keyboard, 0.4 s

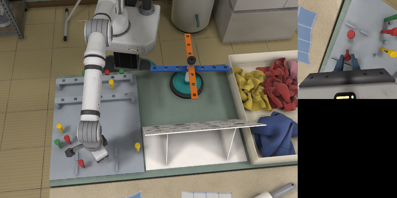R -187 1129 401, 0 100 0, -58 0 81, 22. Camera 1208, 1 87 50, 100 -1 0

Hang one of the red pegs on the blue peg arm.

> d3 r11 w3 q1 x22
